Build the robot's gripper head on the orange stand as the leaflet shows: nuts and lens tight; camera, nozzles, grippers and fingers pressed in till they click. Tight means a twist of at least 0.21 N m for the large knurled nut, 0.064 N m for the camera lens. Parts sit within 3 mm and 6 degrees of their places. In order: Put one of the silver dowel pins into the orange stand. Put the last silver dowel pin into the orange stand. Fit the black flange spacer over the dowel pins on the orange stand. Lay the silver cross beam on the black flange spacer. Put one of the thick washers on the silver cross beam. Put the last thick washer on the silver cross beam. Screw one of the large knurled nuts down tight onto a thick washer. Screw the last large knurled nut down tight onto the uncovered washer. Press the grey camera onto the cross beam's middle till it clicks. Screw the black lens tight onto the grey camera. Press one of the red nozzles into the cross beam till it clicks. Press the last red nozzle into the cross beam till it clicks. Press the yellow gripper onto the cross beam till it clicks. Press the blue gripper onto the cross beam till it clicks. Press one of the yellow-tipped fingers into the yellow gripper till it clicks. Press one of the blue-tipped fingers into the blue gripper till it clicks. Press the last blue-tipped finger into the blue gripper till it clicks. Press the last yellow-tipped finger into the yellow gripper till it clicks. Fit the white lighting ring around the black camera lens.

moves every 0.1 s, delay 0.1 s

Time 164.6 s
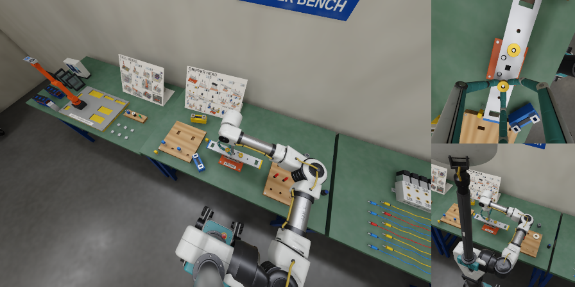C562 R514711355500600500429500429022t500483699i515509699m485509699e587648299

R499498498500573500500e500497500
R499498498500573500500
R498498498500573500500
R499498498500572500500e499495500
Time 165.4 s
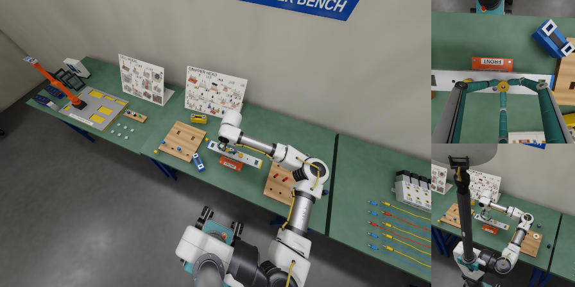C562 R514712355500600500447500585022t500483699i515509699m485509699e587646299

R498498499500573500500
R498498499500572500500
R498498499500572500500t500517494i476487490m523485489e499495500
R498498499500572500500
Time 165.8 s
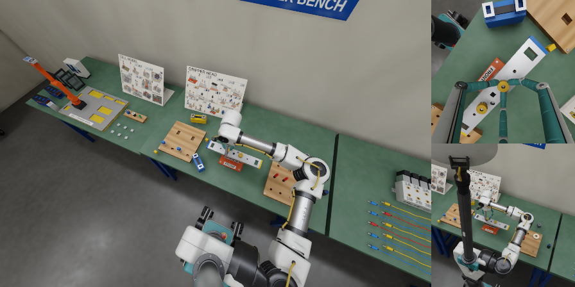C562 R514711355501600500533500594022t500483699i515509699m485509699e586644299

R499498499500573500500
R499498499500572500500e501495499
R499498499500571500500
R499498499500565500500
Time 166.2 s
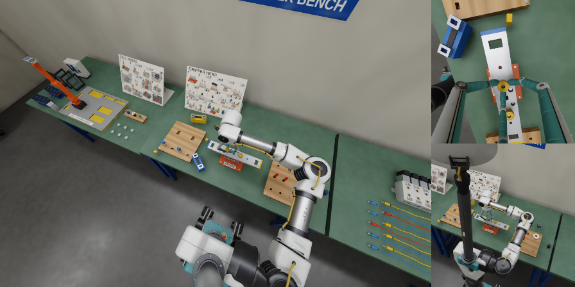C562 R514711355500600499594500534022t500483699i515510699m485509699e586643299

R498498499500544500500
R499498499500522500500
hold
hold
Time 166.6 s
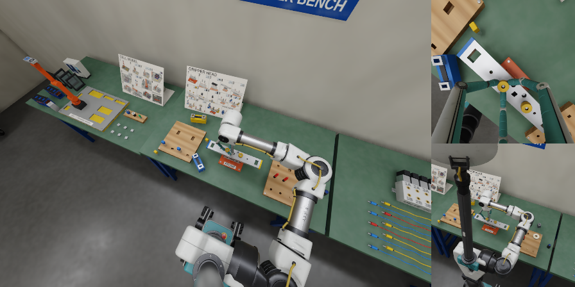C562 R514711355500600499599500485022t500483699i515510699m485508699e586641299

hold
Rt500513496i482490493m518489493
Rt500505499i494496498m506496498
Rt500499500i501500500m499500500
Rt500499500i501501500m499501500
Rt500499500i501501500m499501500
Rt500499500i501501500m499501500
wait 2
R498499500500496500500m498501500
R498499500501477500500t500499500i501500500
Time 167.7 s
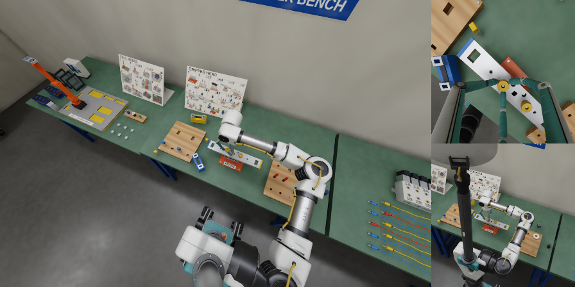C562 R514711355500600499599500484029t500479699i518511699m483510699e587641299

R498500499501456500500t500498500m498501500e499502501
R499500499500441499500
R499499499500435499500i501500500
R498499499500434500500
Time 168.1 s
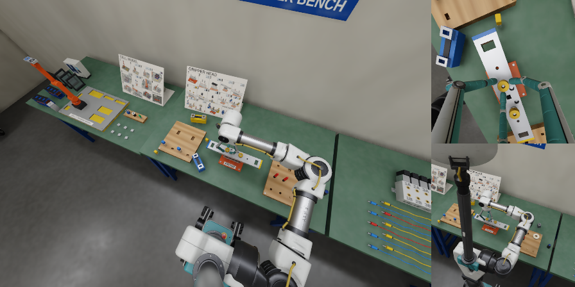C562 R514711355500600500593500537032t500478699i519511699m481511699e587642299

R499499499500433500500e501505500
R499499499500434500500
R499499500500433500500
R498499500500434500500
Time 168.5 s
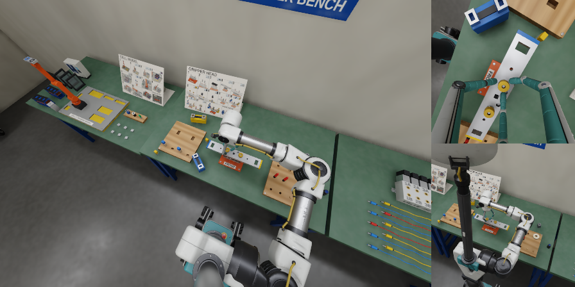C562 R514711355500600500545500589033t500477699i520511699m481511699e587644299

R499499500500434500500e499504501
R499499499500434500500
R499499499500433500500
R499499499500433500500
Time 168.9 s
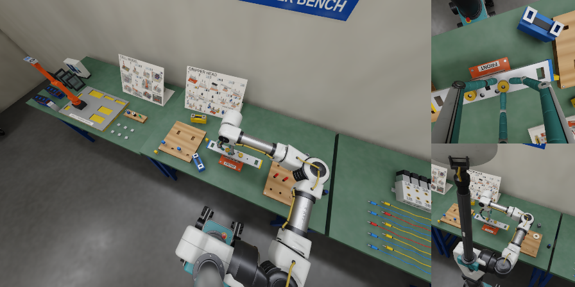C562 R514711355500600500456500590033t500477699i520511699m481511699e587645299

R499499500500433499500e500502500
R498499499501434499500
R498499499501434500500
R498499499500434500500
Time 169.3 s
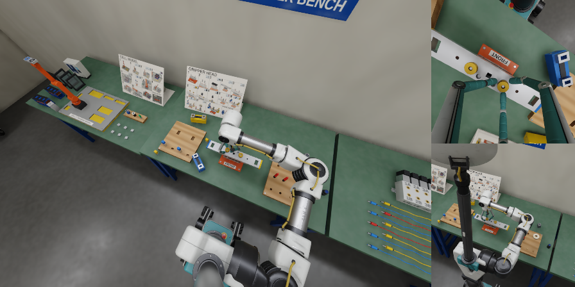C562 R514711355500600500404500529033t500477699i520511699m481511699e587647299

R499499500500433500500e500503500
R498499500500433499500
R499499500500434499500
R499499499500434500500
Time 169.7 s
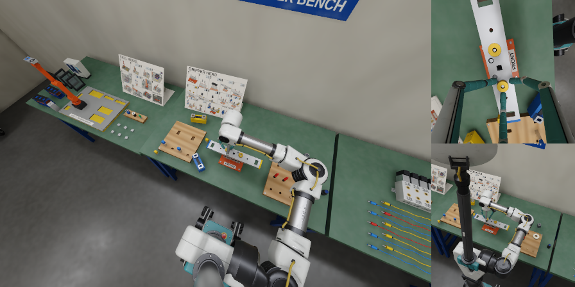C562 R514711355500600500414500449033t500477699i520511699m481511699e587648299

R499499500500434500500e500502500
R499499499500433500500
R499499499501437500500t500502500i498499500m502499500
R499499499500456500500t500504500i496498500m504497500
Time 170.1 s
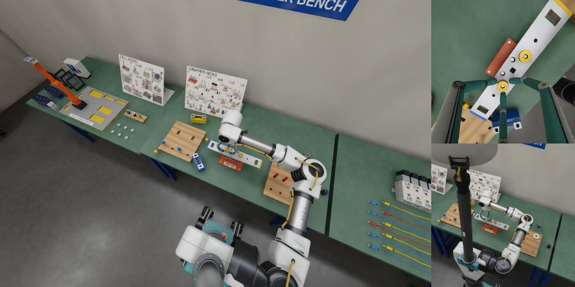C562 R514711355500600500479499402033t500478699i520511699m481511699e587649300

Rt500504500
Rt500499500i496498500m504497500
Rt500499500i496498500m501500500
Rt500504499i496498499m505498498
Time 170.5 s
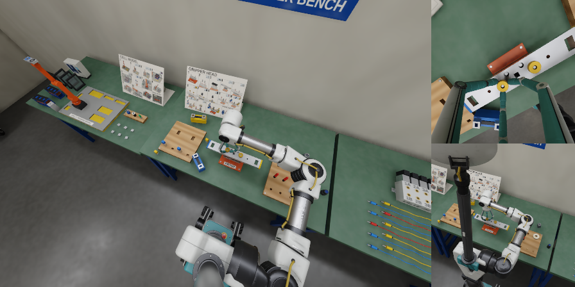C562 R514711355500600499507499400026t500479699i516509700m484509700e587650300

Rt500515496i484491494m517491494
R498500500t500519494i478488491m523487491
Ri478488491
Ri479487491
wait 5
R498500500
hold
hold
R499500500501524500500t500520493i474484488m525485488
R499500500500549500500t500522492i471483486m528483487e502497499
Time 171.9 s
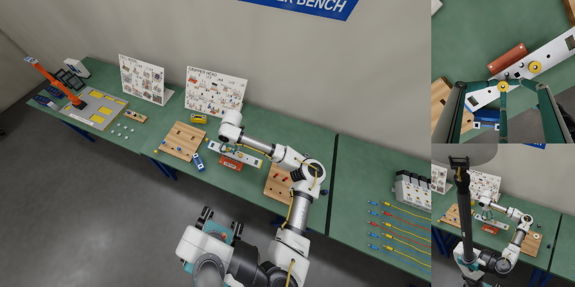C562 R514712356500600499506499400022t500482699i515509699m486509699e586650300

R499500499500567500500t500523492i469482485m529482486
R499500499500572500500
R499500499500573499500
R499500499500572500500m529482486e500497500
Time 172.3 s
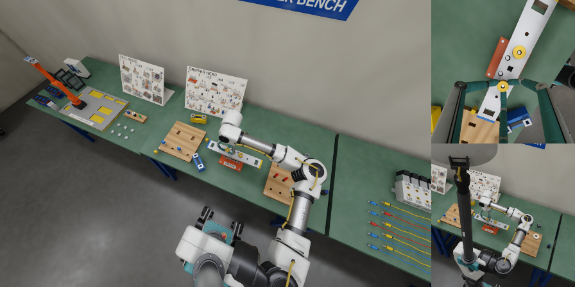C562 R514712355499600500441500419022t500482699i515509699m486509699e587649299

R499500499500572500500
R499500499500572500500
R499500499500573500500
R499500499500571500500e500497500
